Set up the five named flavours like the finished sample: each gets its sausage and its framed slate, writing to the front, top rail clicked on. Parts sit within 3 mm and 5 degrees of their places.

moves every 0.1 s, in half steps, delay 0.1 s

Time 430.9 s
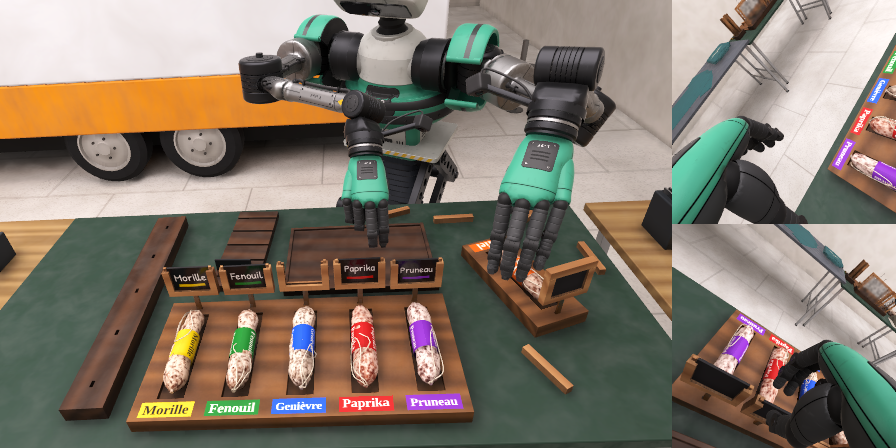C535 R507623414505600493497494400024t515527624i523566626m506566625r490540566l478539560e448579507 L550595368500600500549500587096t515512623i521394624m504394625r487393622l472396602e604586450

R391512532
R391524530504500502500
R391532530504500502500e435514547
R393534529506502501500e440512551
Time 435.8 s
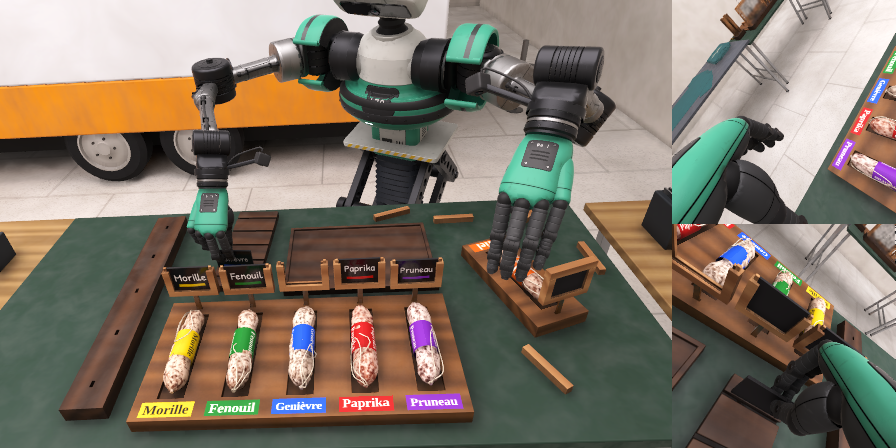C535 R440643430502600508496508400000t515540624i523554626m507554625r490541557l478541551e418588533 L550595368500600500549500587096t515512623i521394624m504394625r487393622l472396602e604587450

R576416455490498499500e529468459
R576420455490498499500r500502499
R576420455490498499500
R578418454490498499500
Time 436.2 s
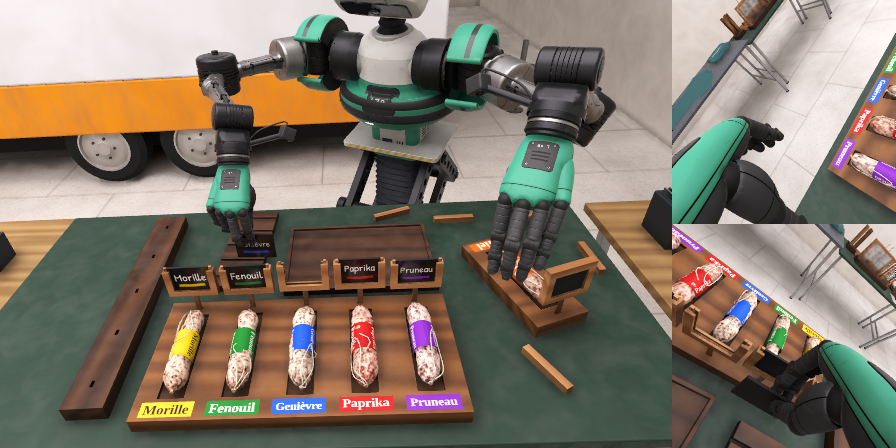C535 R455626421502600502497502400000t515540624i523554626m507554625r490543556l478542551e425581525 L550595368500600500549500587096t515512623i521394624m504394625r487393622l472396602e604586450

R578420454490498499500
R579438453488498500500e549472458
R576464455487498498500e545482463
R554508469487498498500e523504481
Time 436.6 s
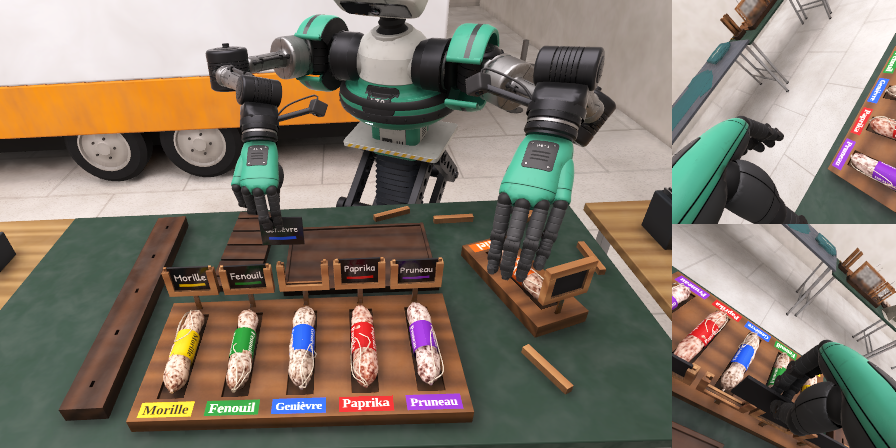C535 R471614411503600495499495400000t515540624i523554626m507554625r490543556l478542551e434576516 L550595368500600500549500587096t515512623i521394624m504394625r487393622l472396602e604586450

R524544485492498498500e505522492
R505542497
R498520501497500499500
hold
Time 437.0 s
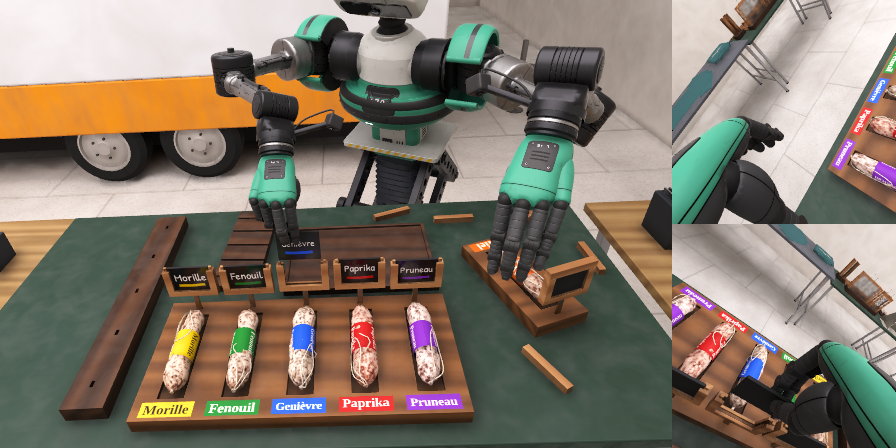C535 R474620409504600491499491400000t515540624i523554626m507554625r490543556l478542551e435579515 L550595368500600500549500587096t515512623i521394624m504394625r487393622l472396602e604586450

hold
hold
R502504503504498500500
R503508505508496497500
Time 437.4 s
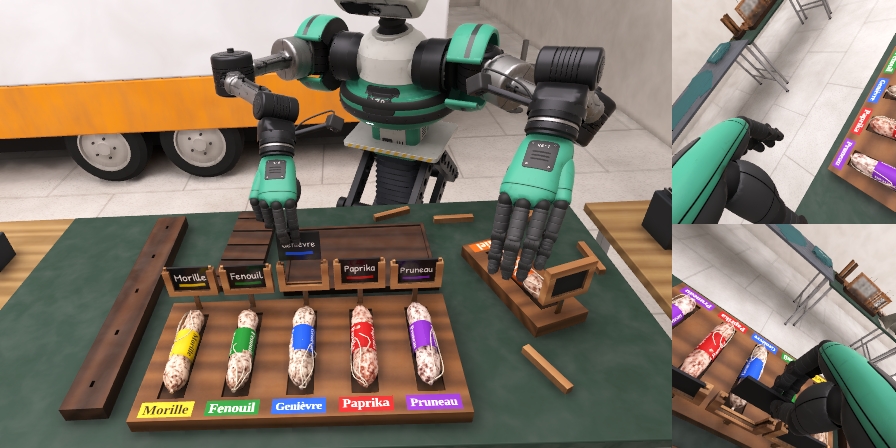C535 R475621410504600491500491400000t515540624i523554626m507554625r490543556l478542551e435579515 L550595368500600500549500587096t515512623i521394624m504394625r487393622l472396602e604586450

R505506504508496497500
hold
R501498502
hold
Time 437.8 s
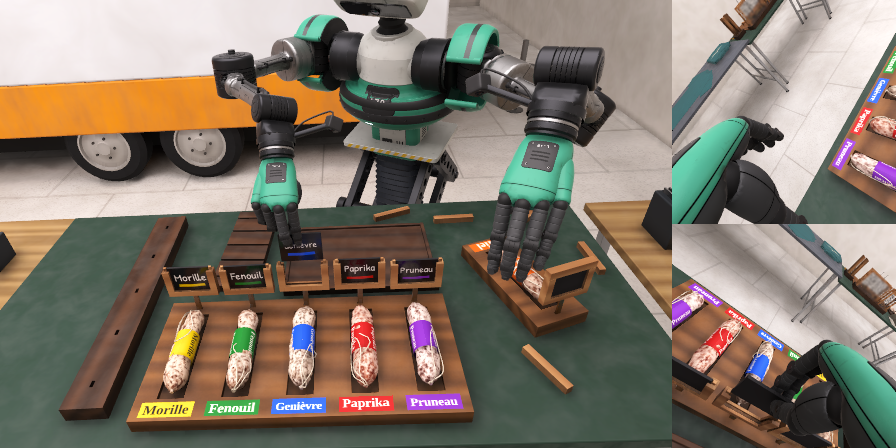C535 R475622410505600495501495400000t515540624i523554626m507554625r490543556l478542551e436580514 L550595368500600500549500587096t515512623i521394624m504394625r487393622l472396602e604586450

hold
R500504500
R500512500499502503500
R500516500
R500514500
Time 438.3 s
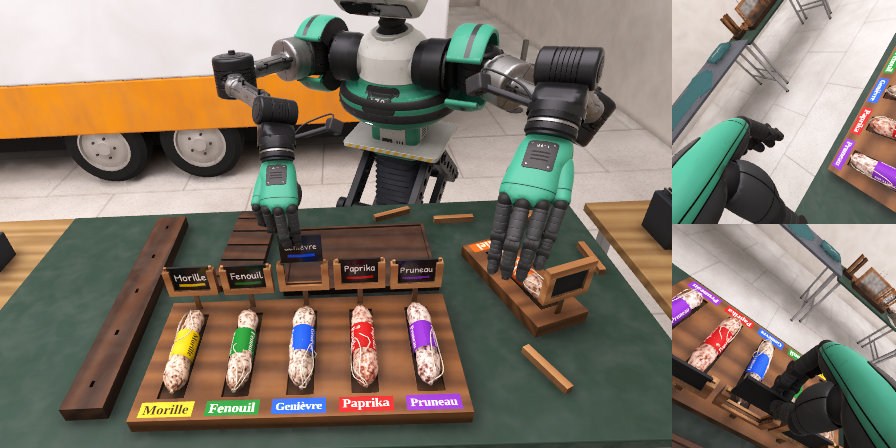C535 R475624410504600495500495400000t515540624i523554626m507554625r490543556l478542551e436580514 L550595368500600500549500587096t515512623i521394624m504394625r487393622l472396602e604586450

R500508500
hold
hold
R500516500
R501532497503500501500
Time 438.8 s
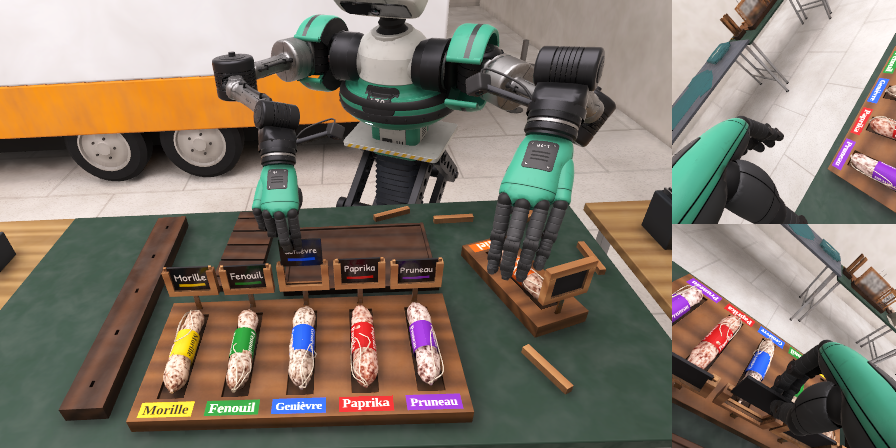C535 R475625410504600495500495400000t515540624i523554626m507554625r490543556l478542551e436581514 L550595368500600500549500587096t515512623i521394624m504394625r487393622l472396602e604586450

R500546493506500501500
R500544488507500500500
R501540490
R501528494503500501500t501512495i499493497m499494497
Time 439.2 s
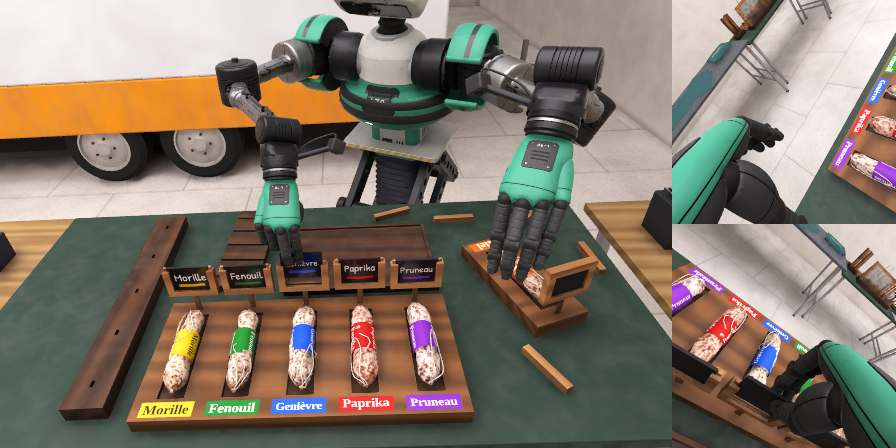C535 R475634409504600499500499400000t515540624i523554626m507554625r490543556l478542551e439586512 L550595368500600500549500587096t515512623i521394624m504394625r487393622l472396602e604586450

R500516500t500504499i500498499m500498499
Rt500499500i500501500m500501500
Rt500499500i499502500m500501500
Rt500499500i499502500m500502500
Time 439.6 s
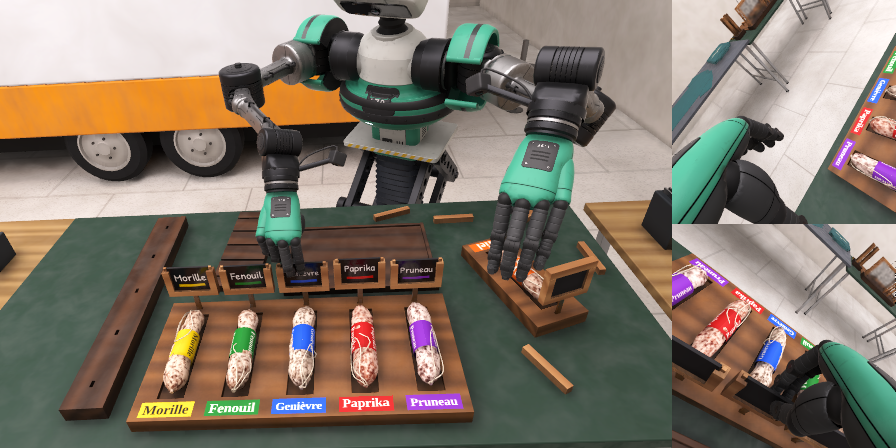C535 R475637408503600499500499400002t515538624i524555626m507555625r490543556l478542551e439586512 L550595368500600500549500587096t515512623i521394624m504394625r487393622l472396602e604586450

Rt500498500i500502500m500502500
R500500500t500494500i500506500m500506500r500499501l500499501
Ri500506500m500506500r500499502
Rr500498506l501498505
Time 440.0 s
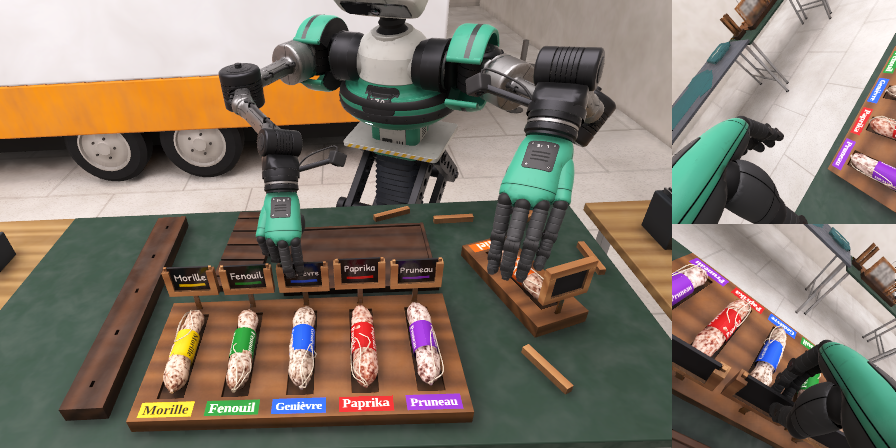C535 R475637408503600499500499400010t515534624i523559626m507560625r490543556l478541551e439587512 L550595368500600500549500587096t515512623i521394624m504394625r487393622l472396602e604586450

Rr500499504l501499504
Rr500499506l501499506
Rr500499505
Rm499500500l500499503
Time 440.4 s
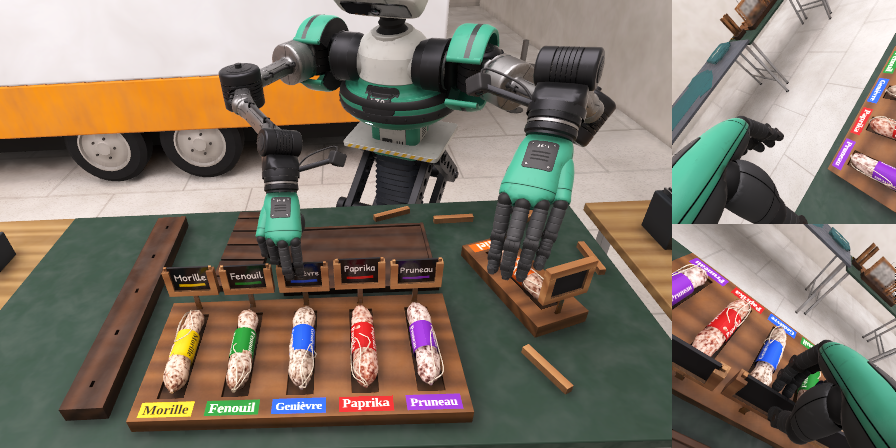C535 R475637408503600499500499400016t515532624i523562626m507562625r490541563l479539557e439587512 L550595368500600500549500587096t515512623i521394624m504394625r487393622l472396602e604586450

hold
Rr500500501l500500501
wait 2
Li501500500r500508501l500501501
Li502500500m501500500r500538496l502520507
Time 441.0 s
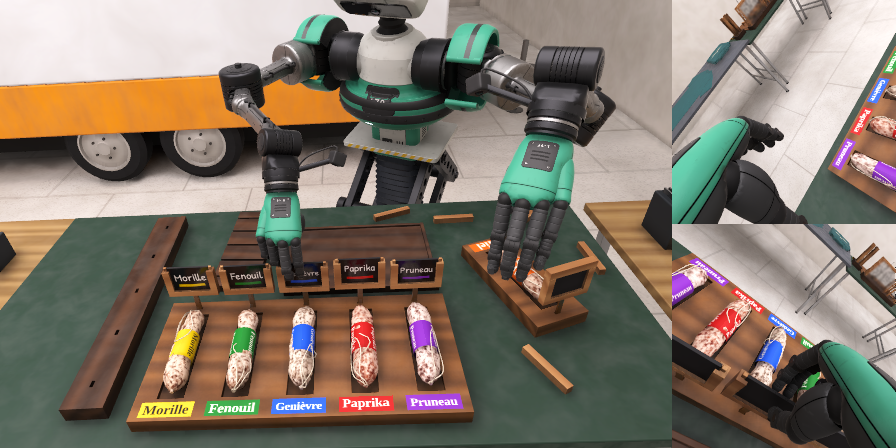C535 R475637408503600499500499400016t515532624i523562626m506563625r490540566l478539560e439586512 L550595368500600500549500587096t515512623i521394624m504394625r488395622l472396602e604586450

Li502500500m502500500r502562471l505552498
Lr502552450l507561471
Lr503524452l505539452
Ll502512465
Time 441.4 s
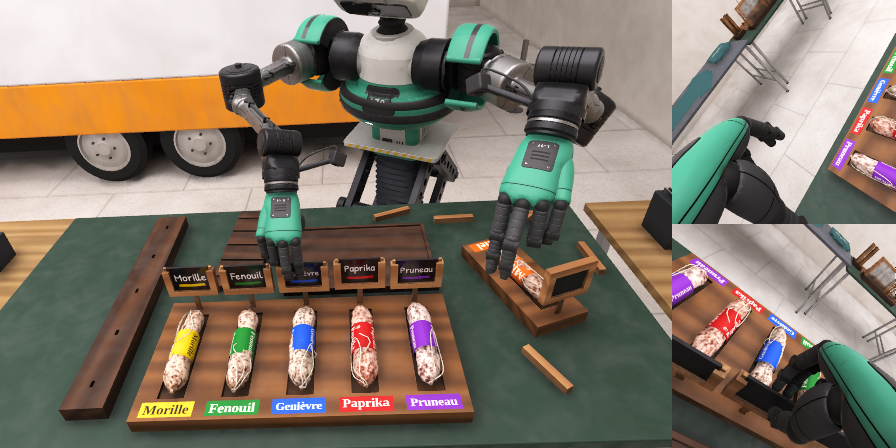C535 R475637408503600499500499400016t515532624i523562626m506563625r490540566l478539560e439586512 L550595368500600500549500587096t515512623i523394624m506394625r490460575l479462577e604586450

Ll500499484
hold
R500486500t500498500i500502500m500502500 L506510501500502500500t500495501i500509501m500506500l500499497
R500462500e502476499 L515530502500508500500t500489501i500514501m500511500
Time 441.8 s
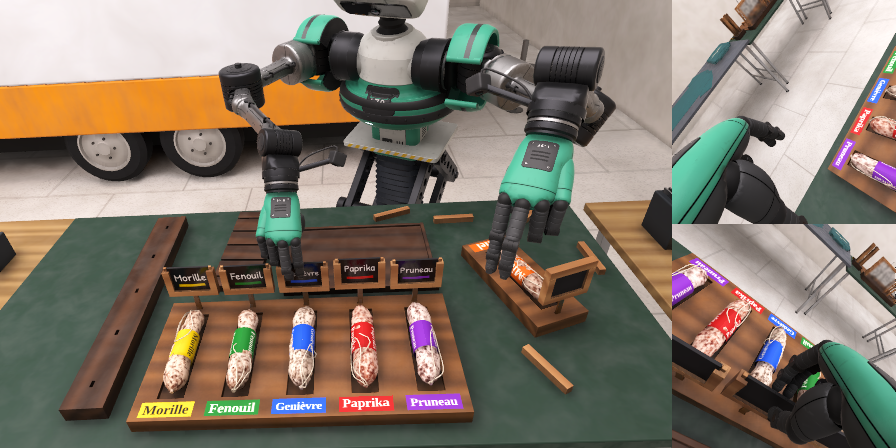C535 R475636408503600499500499400017t515531624i523563626m506563625r490540566l478539560e439586512 L550596368500600500549500587096t515511623i523397625m506395625r490460566l478461561e604587450

R490436511500504500500t500496500i500504500m500503500 L527550502500516500500t500489501i501513500m500512500
R472422527500510500500 L534560502501520502500t500487500i501511500m500512500
R452420544500514500500 L534564505501520502500t500488500i500512500m500512500
R438422552501518502500 L532564506500520500500t500488500i500513500m500512500
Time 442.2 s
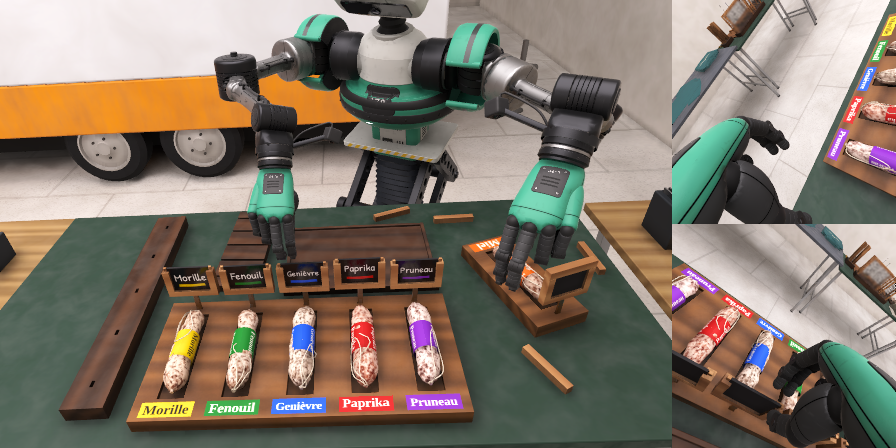C535 R470623413503600499495499400024t515528624i523566626m506566625r490540566l478539560e434579516 L556607369500600500559500580066t515495624i524415625m506412625r490460566l478461560e611591453

R432430557501520502500 L533564503498520501500t500488500i500512500m500512500
R427438561501520502500e450466557 L534566502498520501500t500489500i500505500m500512500
R422452565502520499500e448474565 L534568502500520500500t500490500i500505500m500505500
R418466569503522501500e451482568 L535566504500520500500t500498500m500505500
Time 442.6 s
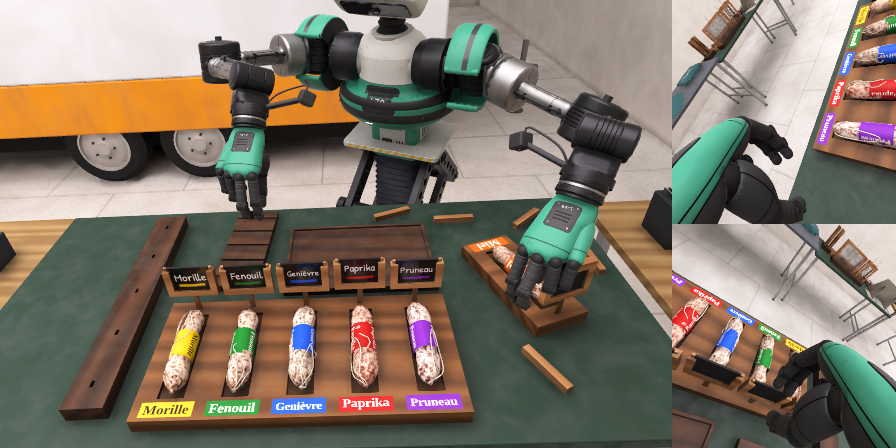C535 R456610424502600499482499402024t515527624i523567626m506566625r490540566l478539560e424573527 L563621369500600500570500571040t515481624i524426625m506426625r490460566l478461560e616595457

R415482572503522501500e453494569 L533564503500520500500t500497500
R413494573501520502500e456502570 L534566505500520500500t500497499i500502499m500503499r500500499
R412502574501520502500e458508576 L533566503500520500500t501487498i499506499m500506498r500500497l501500498
R413506573501520502500e463508577 L534564502500520500500t500499500i500501500m500501500r500499500l501500500
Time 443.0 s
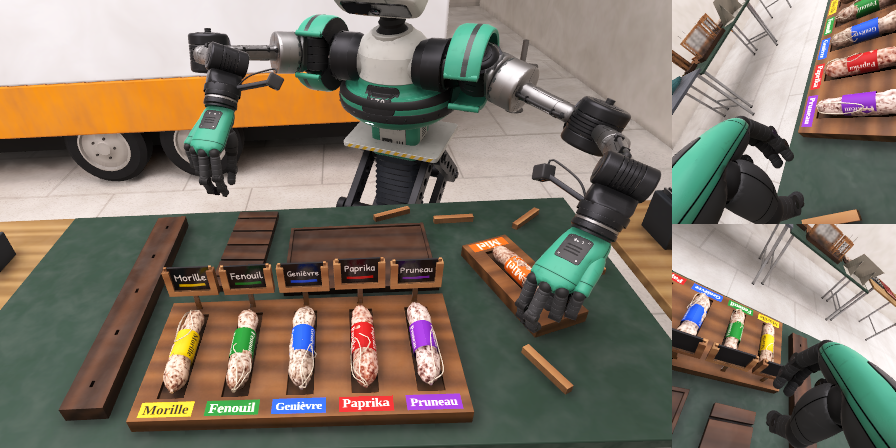C535 R438608438501600499467499405024t515527624i523567626m506566625r490540566l478539560e415573542 L569634370500600500580500561030t515475624i524431625m506430624r490460565l479461559e619598460

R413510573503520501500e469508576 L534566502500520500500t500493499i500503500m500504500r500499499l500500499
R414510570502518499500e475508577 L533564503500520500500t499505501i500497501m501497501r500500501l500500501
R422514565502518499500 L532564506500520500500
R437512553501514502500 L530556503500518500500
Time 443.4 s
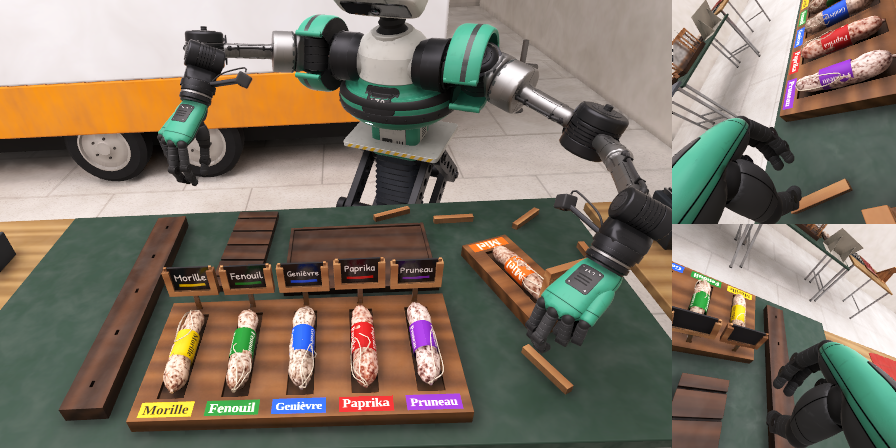C535 R421610452501600499455499411024t515527624i523567626m506566625r490540566l478539560e409575557 L576647371500600500587500549030t515475624i523430625m507430625r490460565l479461559e619601460

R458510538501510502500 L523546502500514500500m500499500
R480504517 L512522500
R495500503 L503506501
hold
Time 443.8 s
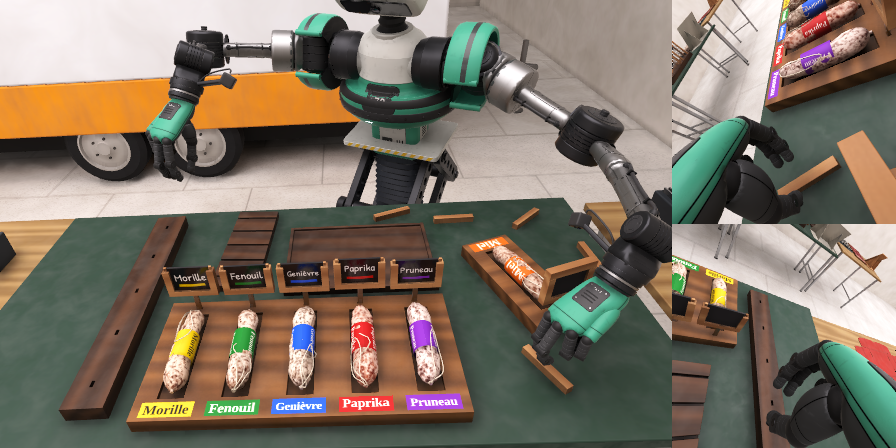C535 R415611457500600499451499413024t515527624i523567626m506566625r490540566l478539560e408576562 L579653371500600500590500543033t515477624i523429626m507429625r490460566l479461560e618603460

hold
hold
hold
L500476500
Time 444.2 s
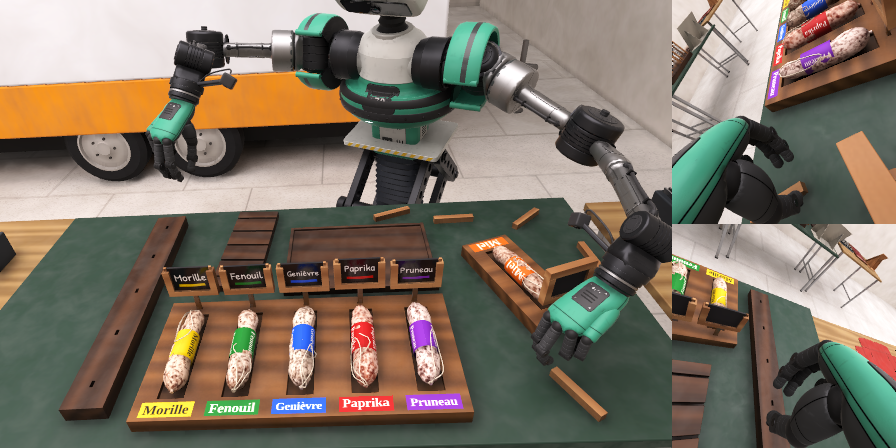C535 R416611457500600499451499413024t515527624i523567626m506566625r490540566l478539560e408576562 L579653371500600500590500543033t515477624i523429626m507429625r490460566l479461560e618603460

L500450500
L500420500
L501406502
L501396502
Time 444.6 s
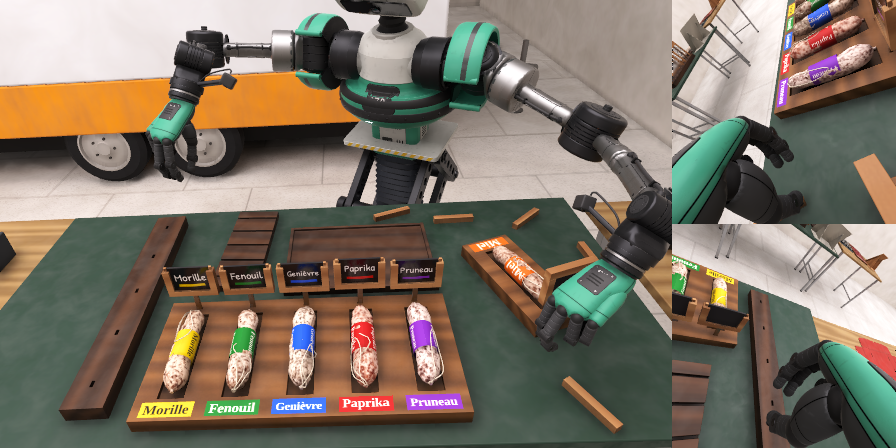C535 R416611457500600499451499413024t515527624i523567626m506566625r490540566l478539560e408576562 L579639371500600500590500543033t515477624i523429626m507429625r490460566l479461560e618599460

L500398500
L500414500
L500434500
L501464502
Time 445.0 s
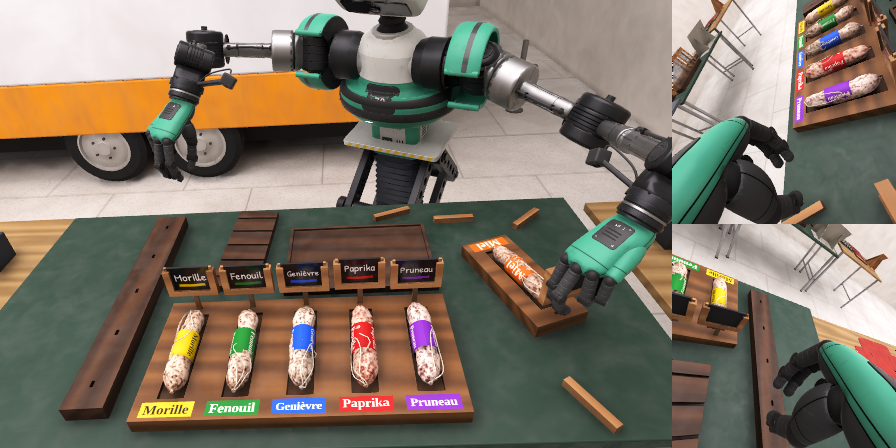C535 R416611457500600499451499413024t515527624i523567626m506566625r490540566l478539560e408576562 L579622371500600500590500544033t515477624i523429626m507429625r490460566l479461560e617594458

hold
L500498500
hold
hold
B503501499
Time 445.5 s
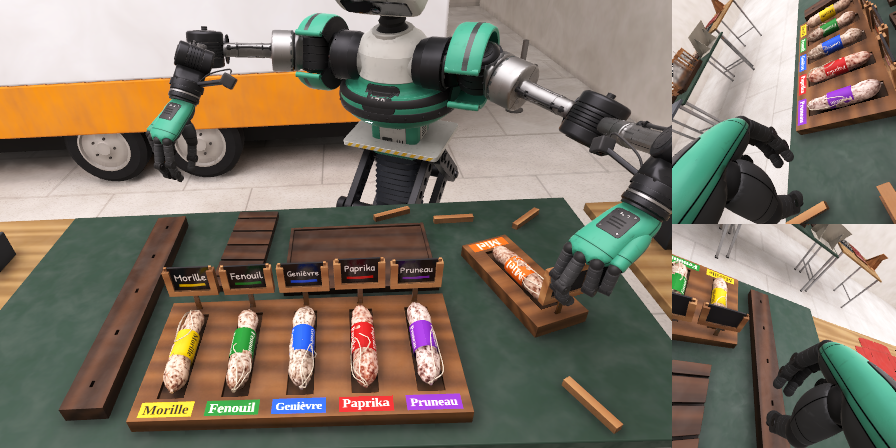C535 R416611457500600499451499413024t515527624i523567626m506566625r490540566l478539560e408576562 L579620371500600500590500544033t515477624i523429626m507429625r490460566l479461560e616594457

B510505498
B517509496
B520512496
B517509497
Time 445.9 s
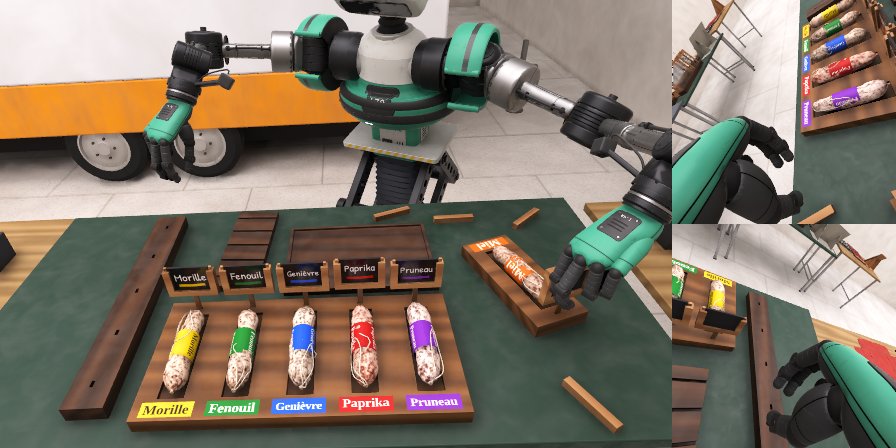C535 R414611452500600499451499413024t515527624i523567626m506566625r490540566l478539560e408576557 L577620365500600500590500543033t515477624i523429626m507429625r490460566l479461560e615594451

hold
R500496507500500500500
hold
hold
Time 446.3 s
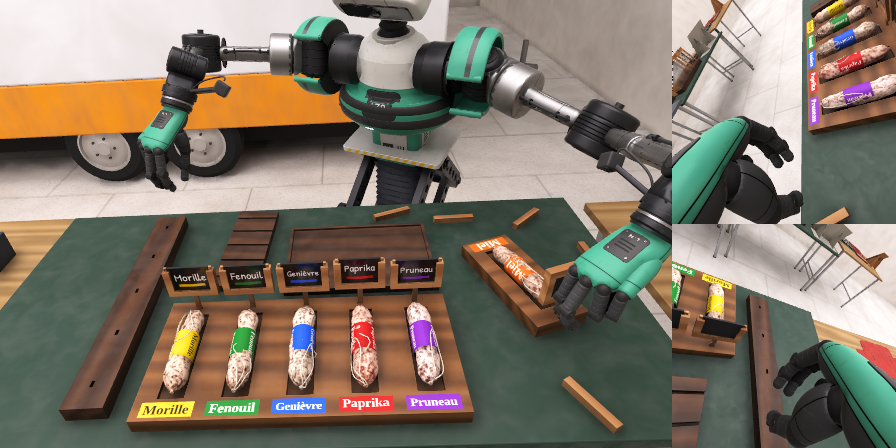C535 R414611450500600500451500413024t515527624i523567626m506566625r490540566l478539560e408576554 L577620362500600500591500543033t515477624i523429626m507429625r490460566l479461560e615594448

hold
hold
hold
hold
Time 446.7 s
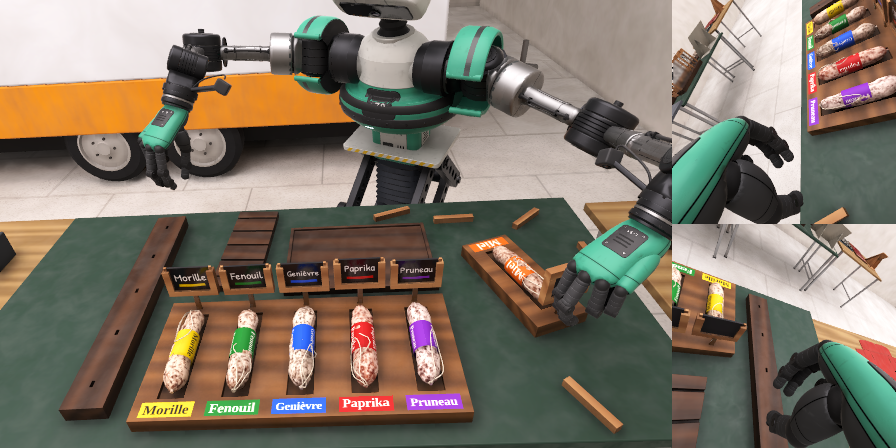C535 R414612449500600500451500413024t515527624i523567626m506566625r490540566l478539560e408576554 L577621362500600500590500543033t515477624i523429626m507429625r490460566l479461560e615594448

hold
hold
hold
hold
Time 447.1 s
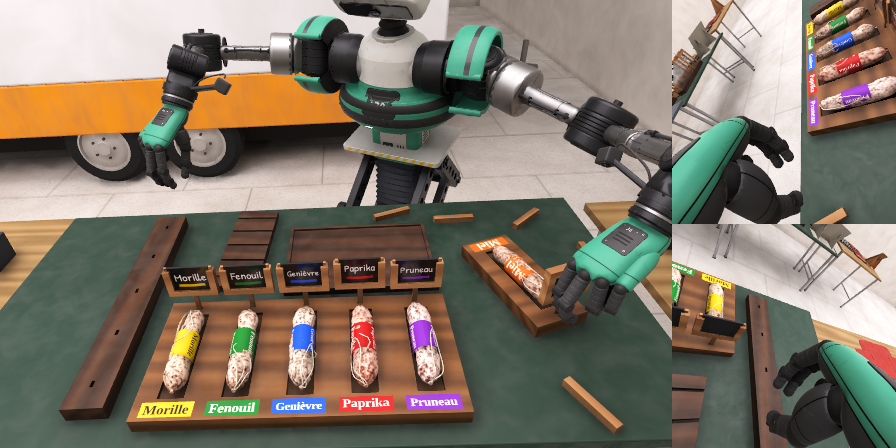C535 R414611450500600500450500413024t515527624i523567626m506566625r490540566l478539560e408576554 L577620362500600500590500543033t515477624i523429626m507429625r490460566l479461560e615594448

hold
hold
hold
hold
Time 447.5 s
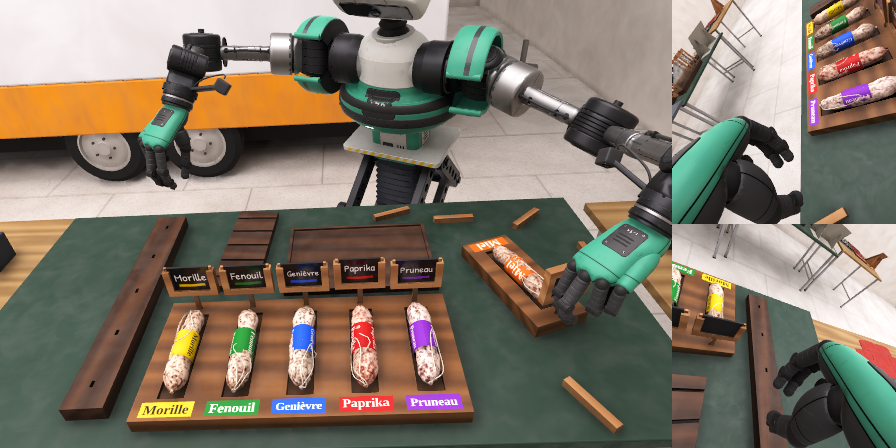C535 R414611450500600500450500413024t515527624i523567626m506566625r490540566l478539560e408576554 L577620362500600500590500543033t515477624i523429626m507429625r490460566l479461560e615594448

B499501495
B496505482
B491511463
B488516447
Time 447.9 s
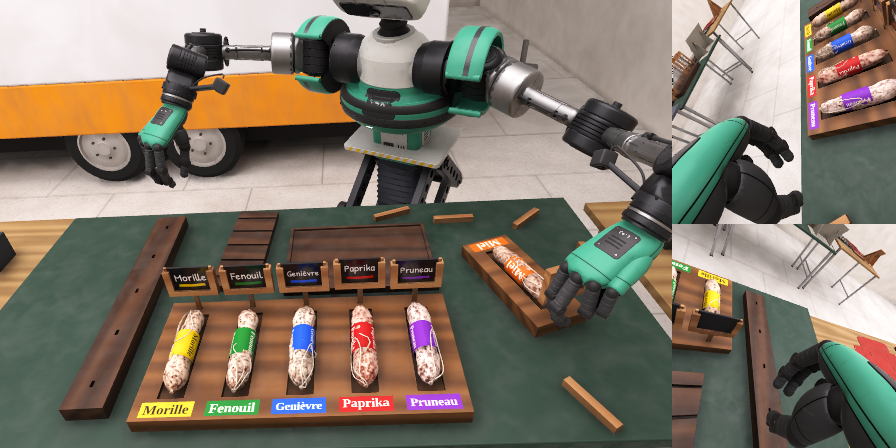C535 R411612455500600500446500416024t515527624i523567626m506566625r490540566l478539560e411576560 L570620360500600500592500538033t515477624i523429626m507429625r490460566l479461560e613594445

B486519438
B485519437
B486517443
B490512456
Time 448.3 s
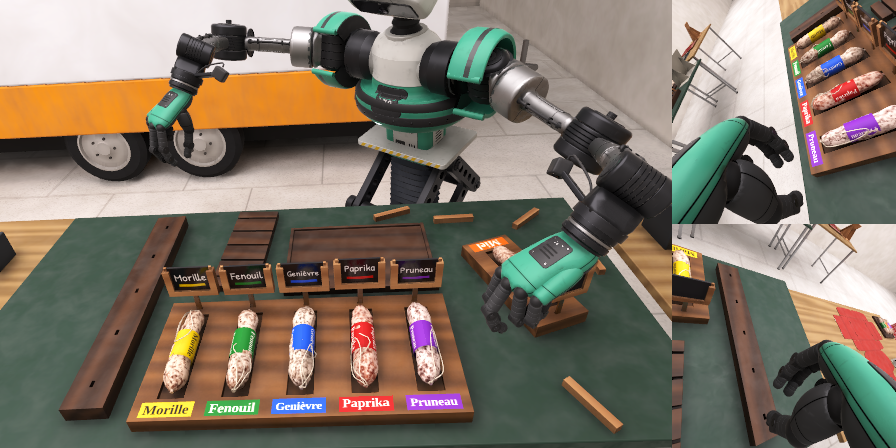C535 R408611479500600500433500426024t515527624i523567626m506566625r490540566l478539560e424576582 L548620358500600500598500522033t515477624i523429626m507429625r490460566l479461560e603594434

B495507475
hold
hold
hold
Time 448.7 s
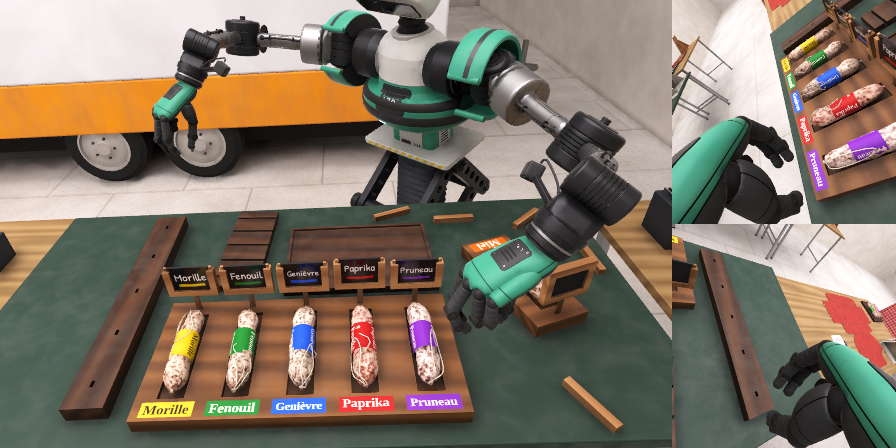C535 R407611484500600500430500429024t515527624i523567626m506566625r490540566l478539560e428576587 L542620358500600500598500518033t515477624i523429626m507429625r490460566l479461560e600594431

hold
hold
hold
hold
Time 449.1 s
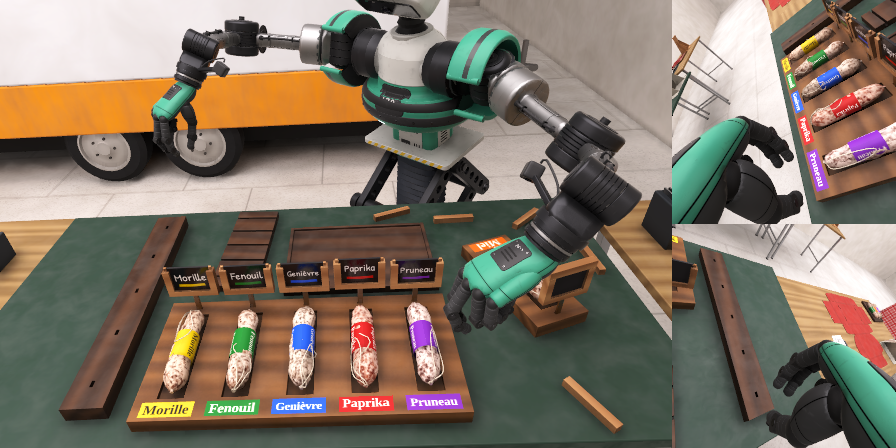C535 R407611485500600500430500429024t515527624i523567626m506566625r490540566l478539560e428576587 L542620358500600500598500518033t515477624i523429626m507429625r490460566l479461560e600594431

hold
E503498
E521490
E552477
E586463
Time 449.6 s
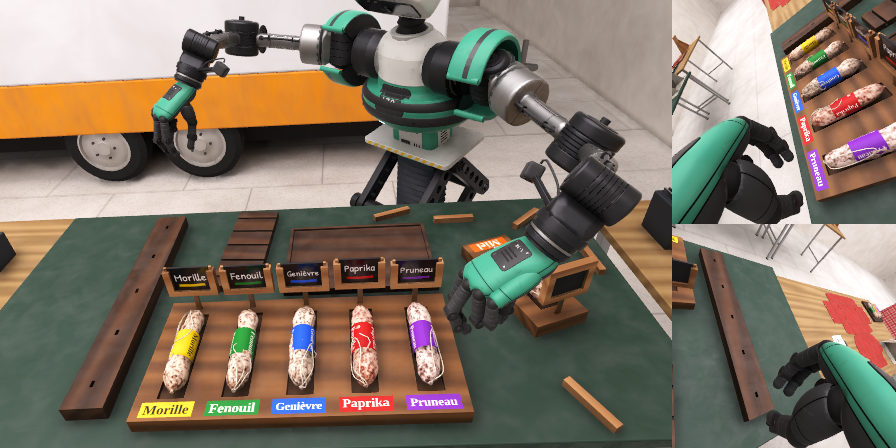C535 R407611485500600500430500429024t515527624i523567626m506566625r490540566l478539560e428576587 L542620358500600500598500518033t515477624i523429626m507429625r490460566l479461560e600594431

E609454
E612452
E594460
E560474
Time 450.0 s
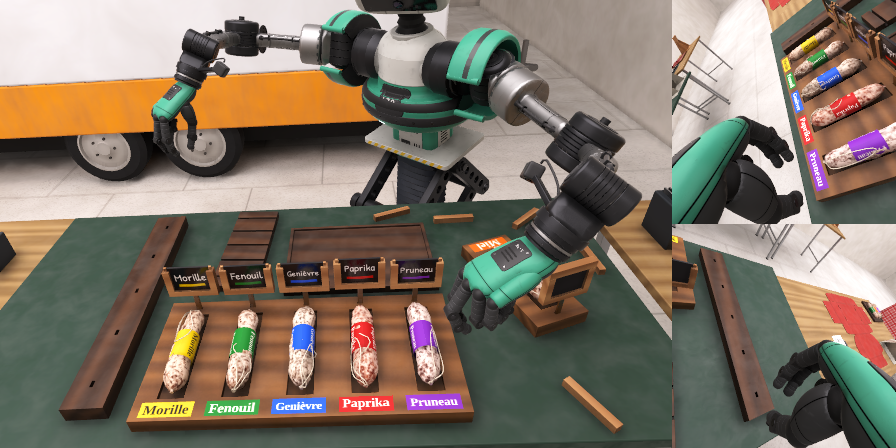C535 R407611484500600500430500429024t515527624i523567626m506566625r490540566l478539560e428576587 L542620358500600500598500518033t515477624i523429626m507429625r490460566l479461560e600594431

hold
hold
hold
hold
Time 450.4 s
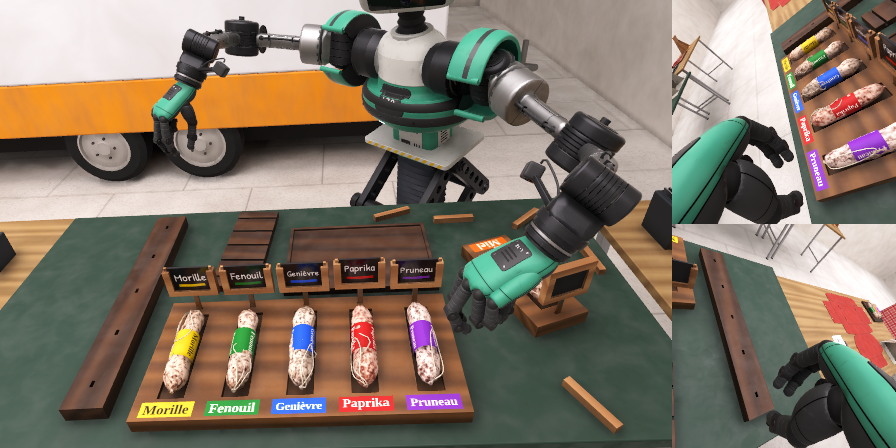C535 R407611485500600500430500429024t515527624i523567626m506566625r490540566l478539560e428576587 L542620358500600500598500518033t515477624i523429626m507429625r490460566l479461560e600594431

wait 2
L522514497500496500500
L546530494500492500500
L573546487500488500500
L587556486500488500500
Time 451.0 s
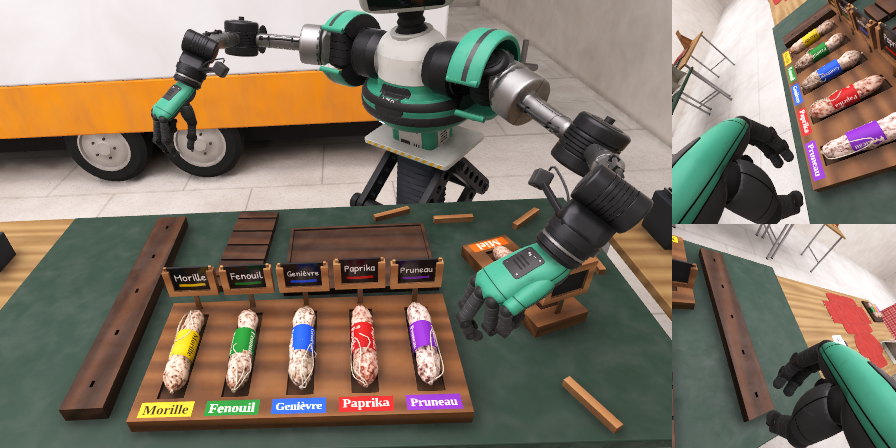C535 R407611485500600500430500429024t515527624i523567626m506566625r490540566l478539560e428576587 L549625357500600500597500522033t515477624i523429626m507429625r490460566l479461560e606594433

L595562484500486500500
L595562484500486500500
L595562484500484500500
L595562484500484500500
